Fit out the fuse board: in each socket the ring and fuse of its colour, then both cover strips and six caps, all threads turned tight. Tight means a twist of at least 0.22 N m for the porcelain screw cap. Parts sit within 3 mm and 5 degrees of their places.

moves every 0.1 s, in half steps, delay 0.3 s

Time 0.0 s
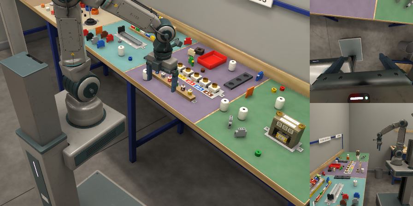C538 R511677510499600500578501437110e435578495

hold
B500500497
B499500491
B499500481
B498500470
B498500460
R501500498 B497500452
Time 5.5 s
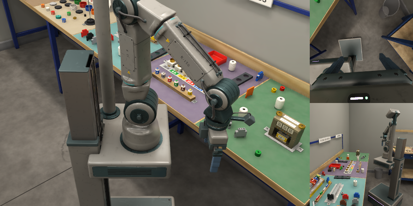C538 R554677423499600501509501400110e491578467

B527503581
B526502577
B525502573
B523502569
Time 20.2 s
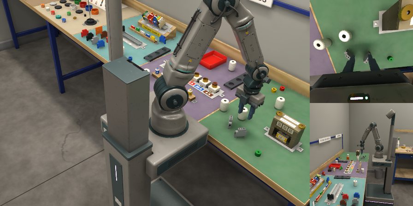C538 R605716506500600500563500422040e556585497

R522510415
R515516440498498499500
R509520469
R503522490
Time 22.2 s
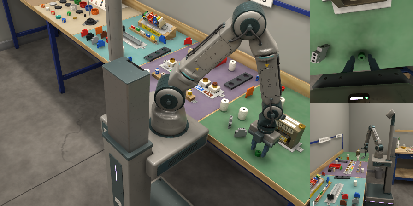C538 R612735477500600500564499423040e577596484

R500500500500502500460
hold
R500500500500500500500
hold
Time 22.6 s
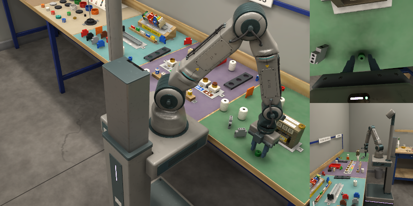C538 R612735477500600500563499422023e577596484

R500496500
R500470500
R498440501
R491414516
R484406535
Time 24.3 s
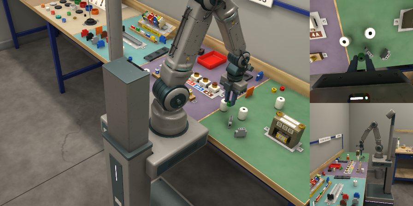C538 R584713539501600499563498423023e545582508

R445500620
R445500622
R447500622
R447500620
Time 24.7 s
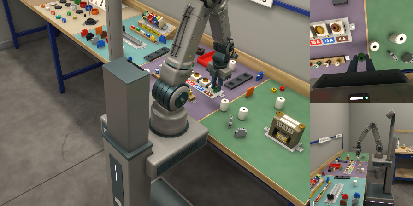C538 R573713565500600499563499423023e544584518

R447500620
R447500620
R445500620
R446500618
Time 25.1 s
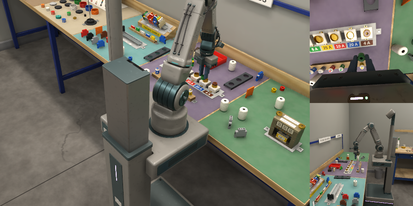C538 R561713591500600499563499422023e543589532

R448500618e493544569
R448502616
R452510609
R456520596
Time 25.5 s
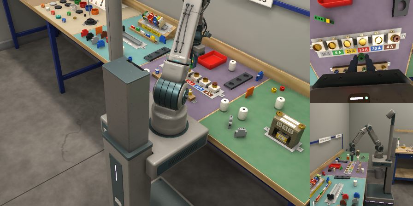C538 R551713613500600499563499423023e541597548

R471530567
R485536537
R496534515
R499528504
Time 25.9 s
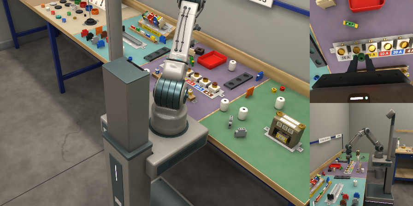C538 R542717633501600499563499423023e538609561

hold
R501504498
hold
hold
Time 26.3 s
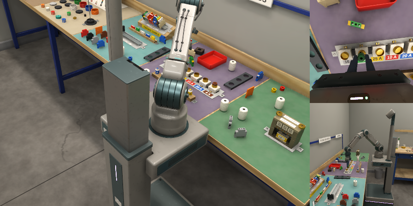C538 R541723635501600500563499423023e538612565

hold
R502502499
R503504497
R503508497
R501510498
R500512500
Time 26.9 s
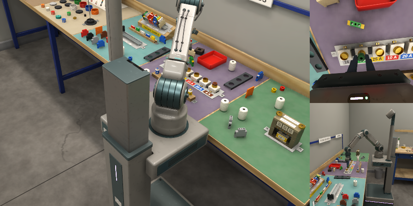C538 R542723635501600500563499423023e538612565

R500512500
R502512499
R502512499
R502510499
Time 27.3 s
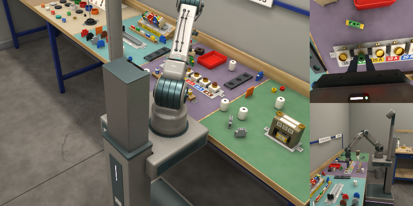C538 R542725635501600500563499423023e538613566

hold
R502506499
hold
hold
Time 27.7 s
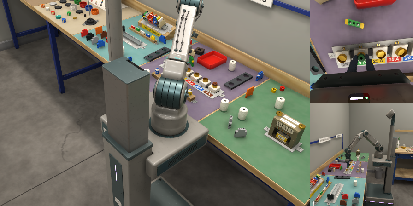C538 R542727635500600500563500423023e538614566

R500500500
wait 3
R502500501500500500517
hold
hold
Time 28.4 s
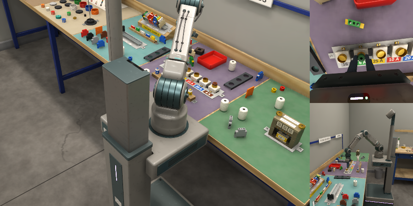C538 R542727635501600500563499423023e538614566

hold
R500496500500502500500
R503474497500514500500
R514450494500526500500
R547446480500532500500
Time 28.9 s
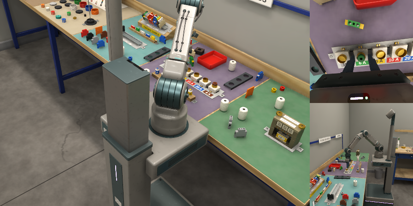C538 R542727635501600500563499422040e538614566

R586458466500532500500
R613478455500532500500
R622492451500532500500
R624498452500532500500
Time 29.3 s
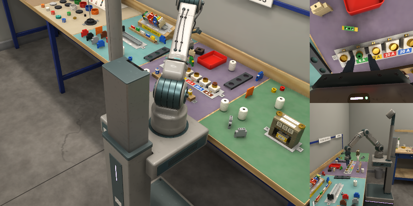C538 R549718632501600500548499412040e540608560

R624500452500532500500
R624500452500532500500
R624500452500532500500
R624500452500532500500
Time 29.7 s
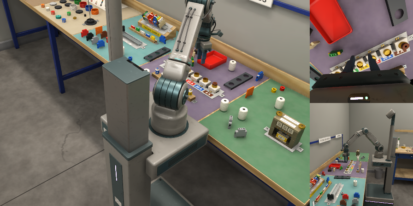C538 R575716622501600500525500403040e550607555

R624502450500532500500
R622500450500530500500
R622500451500530500500
R624500452501532498500
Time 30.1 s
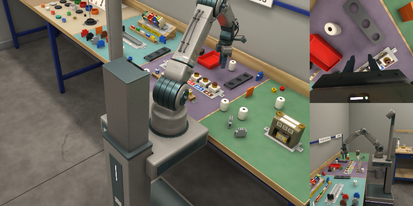C538 R604716611500600500498500400040e562609551

R624502452501532498500
R622500451500532500500
R622500451500532500500
R615502454500532500500
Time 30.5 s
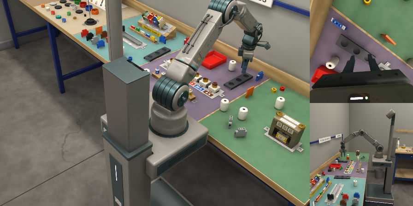C538 R631716600500600500475500403040e573616548

R603506459501532498500
R578510468501532498500
R554514478500530500500
R528520489500518500500
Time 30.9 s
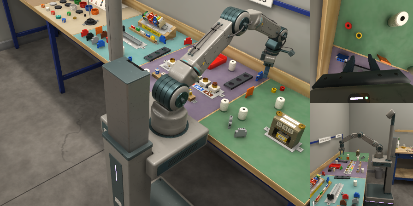C538 R655716591500600500453500412040e586628546

R509524496
R499514502
R498504501
hold
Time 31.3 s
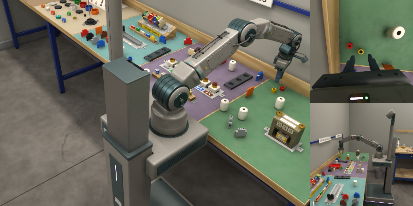C538 R663720588500600500441500419040e591635545

hold
hold
hold
R497514503501500498503
R495530505
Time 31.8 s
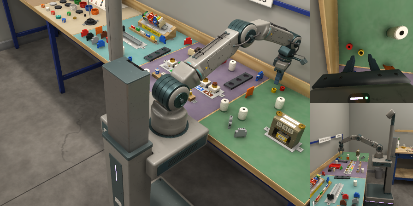C538 R663721588500600500441500419040e591635545

R495542505
R497546503
R499542502
R500532500
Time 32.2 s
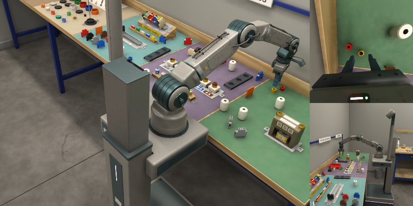C538 R662726589501600500441500419043e591637546

R501524498
R501518498
R500510500
hold
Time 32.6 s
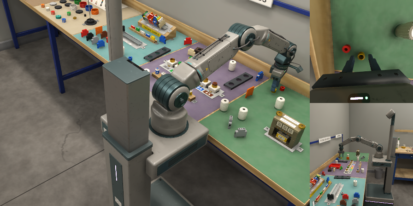C538 R662734589501600500441500419043e592641547

hold
hold
R500500500500500500460
R500498500500500500460
R500498500500500500472
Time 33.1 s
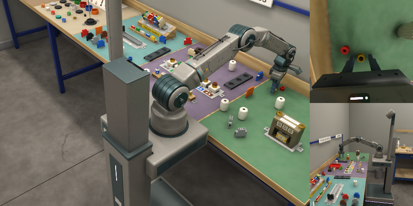C538 R662735589501600500441500419043e592641548

hold
R500496500
R500472500
R498442501498500499500
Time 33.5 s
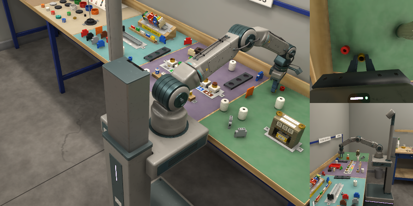C538 R662735589501600500441500419022e592641548

R484414504498496499500
R466406511499492502500
R431426522499488502500
R399458534500486500500
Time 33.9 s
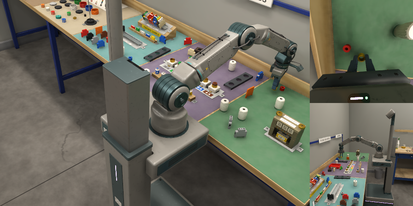C538 R661727589501600499441500419022e589635547

R381482539498484499500e434426506
R376492540498484501500e436440505
R377500538499484502500
R375502539499484502500
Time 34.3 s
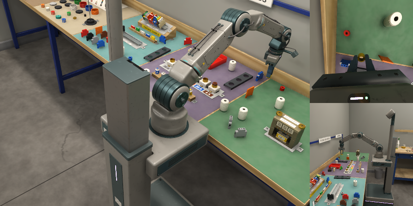C538 R645714594501600500449500414022e577619547

R376498540500484500500
R376498540500486500500
R376500540499486502500
R376500540499484502500
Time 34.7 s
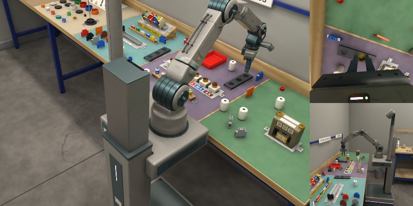C538 R615713604501600499461500408022e563609549

R377500538500484500500
R377500538500486500500
R376500540499486502500
R380502541499484502500
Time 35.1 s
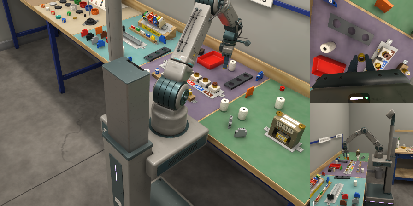C538 R588713612501600499472499404022e550604552

R388510535500484500500
R402520530500484500500
R432530520502484501500
R461536512501486502500
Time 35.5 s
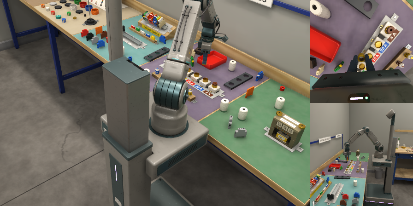C538 R563714620501600499483499402022e539603555

R484534506499492502500
R495528503
R500514500
hold
